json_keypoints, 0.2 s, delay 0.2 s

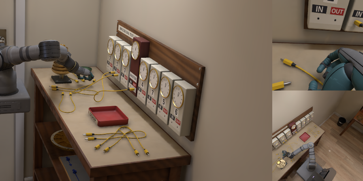R 510 152 33, 28 52 -81, 88 -48 0, 11, tips 14 23 91, 14 56 92, 5 37 62. Base. Camera -142 -1950 760, 39 86 -33, 92 -38 9
{"arm": {"points": [476.3, 89.5, 129.7, 496.9, 159.1, 32.9, 523.9, 144.2, 32.9], "thumb": [14.0, 23.1, 90.9], "index": [14.3, 56.2, 91.7], "middle": [5.4, 36.8, 62.2]}, "base": [0.0, 0.0, 0.000]}

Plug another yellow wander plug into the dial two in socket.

{"arm": {"points": [510.6, 98.7, 101.9, 534.6, 166.4, 5.1, 554.7, 155.3, 5.1], "thumb": [14.5, 27.4, 88.9], "index": [15.0, 51.7, 89.9], "middle": [5.4, 36.3, 62.0]}}
